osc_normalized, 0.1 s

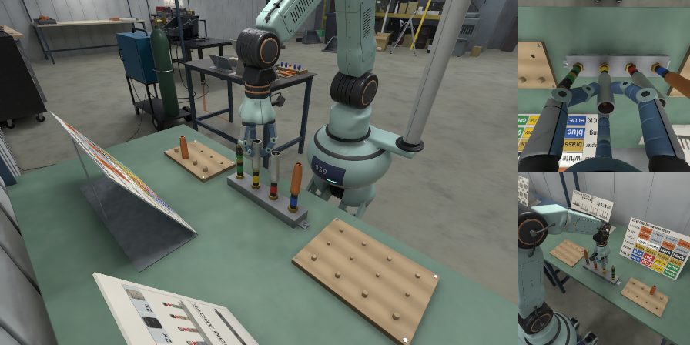R 401 -34 155, 1 0 -100, 49 87 0, 18, tips 0 -15 146, 16 10 147, -15 8 146. Base. Camera 833 404 496, -59 -58 -56, -71 70 2

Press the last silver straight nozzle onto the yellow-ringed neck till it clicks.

[0.001, 0.002, -0.013, 0.000, 0.000, 0.000, 0.96, 0.000, 0.000, 0.000, 0.000, 0.000, 0.000, 0.000, 0.000, 0.000, 0.000, 0.000, 0.000]
